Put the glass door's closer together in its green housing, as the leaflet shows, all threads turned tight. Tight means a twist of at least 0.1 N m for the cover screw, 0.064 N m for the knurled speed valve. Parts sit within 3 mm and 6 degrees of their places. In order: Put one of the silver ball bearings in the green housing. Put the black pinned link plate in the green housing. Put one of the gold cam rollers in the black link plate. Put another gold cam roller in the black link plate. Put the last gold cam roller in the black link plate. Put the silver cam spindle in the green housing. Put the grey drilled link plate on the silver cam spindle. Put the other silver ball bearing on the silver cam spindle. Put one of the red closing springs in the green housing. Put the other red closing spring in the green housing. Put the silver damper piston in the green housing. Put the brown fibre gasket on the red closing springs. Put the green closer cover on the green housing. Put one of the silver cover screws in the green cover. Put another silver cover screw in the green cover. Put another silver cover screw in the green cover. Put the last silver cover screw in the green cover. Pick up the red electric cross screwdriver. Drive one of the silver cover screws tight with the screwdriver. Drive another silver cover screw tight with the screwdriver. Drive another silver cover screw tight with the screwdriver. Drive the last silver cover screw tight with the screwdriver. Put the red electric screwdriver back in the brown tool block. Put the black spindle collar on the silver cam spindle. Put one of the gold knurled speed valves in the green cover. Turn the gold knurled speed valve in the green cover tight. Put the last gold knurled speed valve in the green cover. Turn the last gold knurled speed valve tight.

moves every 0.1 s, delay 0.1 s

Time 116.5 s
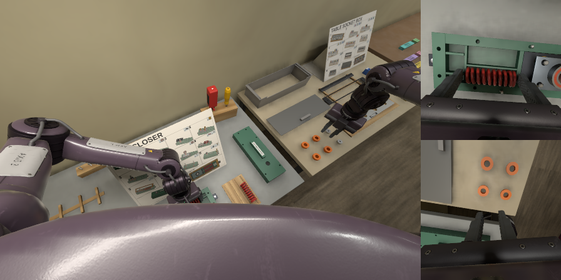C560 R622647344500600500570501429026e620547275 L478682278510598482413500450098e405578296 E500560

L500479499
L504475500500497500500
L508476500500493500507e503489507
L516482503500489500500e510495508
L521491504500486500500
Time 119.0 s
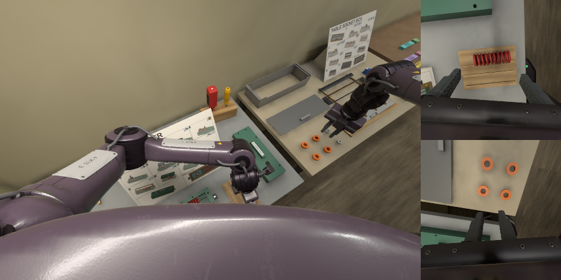C560 R622647344500600500570501429026e619547275 L535667291519598507535500406105e448591298 E500560

L510516502500491500500
L504519501501496499500
L500513499501499499500
hold
hold
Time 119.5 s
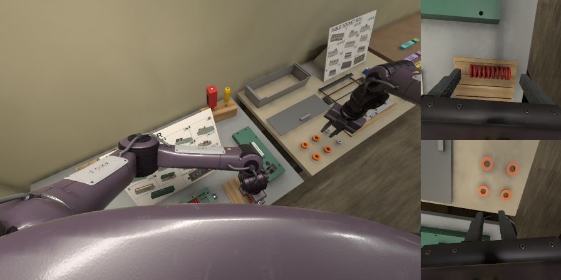C560 R621647344500600500570501429026e619547275 L541675292518598510548500412105e454594295 E500560

hold
L499509500500499500500
L499518500500498500500e504501498
L499519499
L499514500
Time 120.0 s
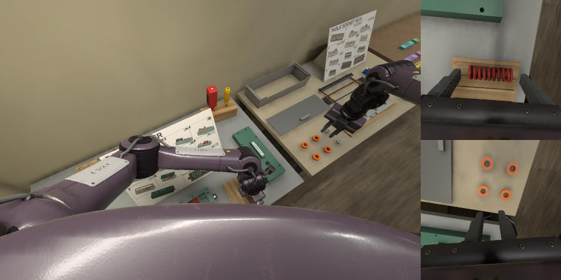C560 R621648344500600500570501429026e619547275 L541679292518598510549500413105e454594294 E500560

L498507499
hold
hold
L499499499500500500460
L499500499500500500460
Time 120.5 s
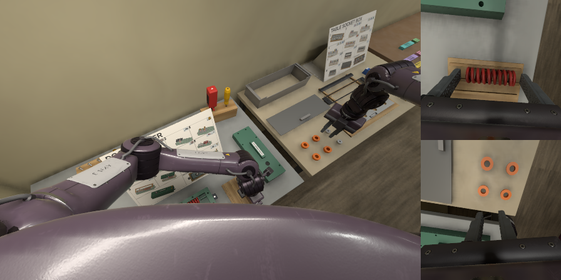C560 R621648344500600500570501429026e619547275 L540683293518598511550500413105e455595294 E500560

L499500499500500500460
L499499499
hold
L499499499500500500460
L499499499500500500490
L499499499500500500490
L499499499500500499490
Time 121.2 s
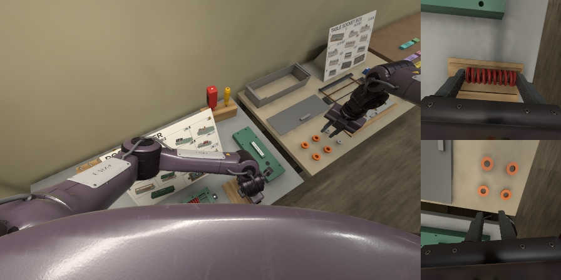C560 R621648344500600500570501429026e619547275 L540683293518598510550500413090e455595294 E500560

hold
L499499499500500500500
hold
hold
hold
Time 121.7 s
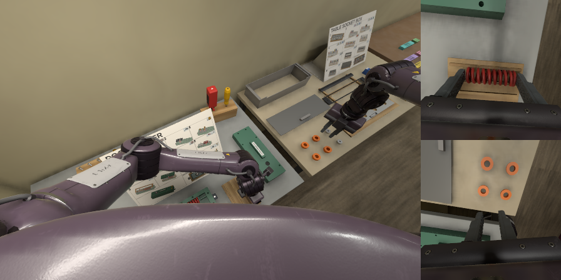C560 R621648344500600500570501429026e619547275 L541683293518598510550500413090e455595294 E500560

hold
L498486498500501500500
L496474497500502500500
L490475496500507500500
L483482493500513500500
L478488491500516500500
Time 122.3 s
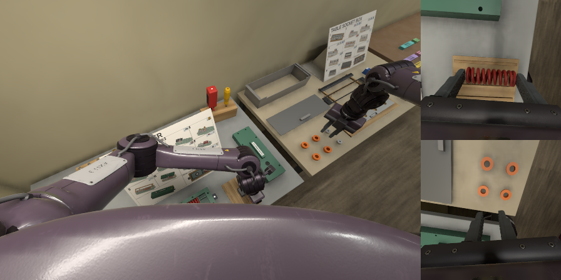C560 R621648344499600500570501429026e619547275 L539675292518598509545500411090e452594296 E500560

L476494490500518500500
L475496490500519500500e479490509
L475496489500519500500e480489508
L476496489500519500500e480490506
L476496489500519500500
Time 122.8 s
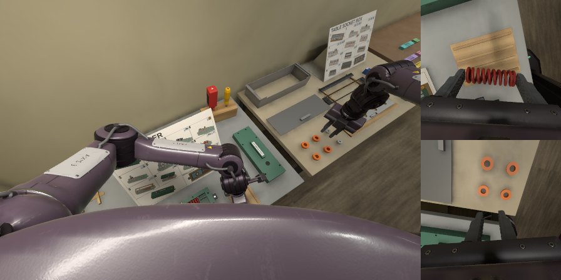C560 R622647344500600500570501429026e619547275 L526671287521598503512500401090e440589300 E500560

L475496489500518500500
L474496490500518500500
L475496490500519500500
L475496490500519500500
L475496489500519500500
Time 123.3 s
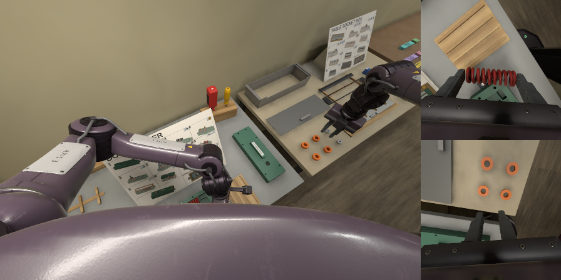C560 R622647344500600500570501429026e619547275 L513670282520598495476500403090e428584302 E500560

L475496489500519500500
L474496490500518501500
L474496490500518500500e486487501
L474496490500519500500
L475496489500519500500
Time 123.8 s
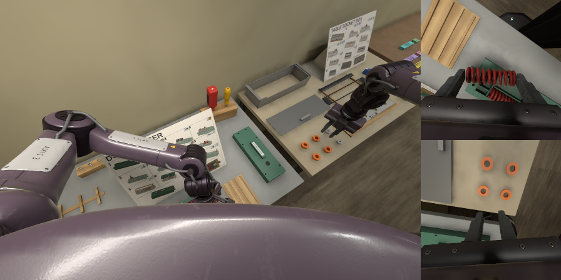C560 R622648344500600500570501429026e619547275 L499668276517598488443500418090e418578302 E500560

L475496489500519500500
L474497490500518500500
L477501491500516500500
L481506492500514500500
L487514495500509500500
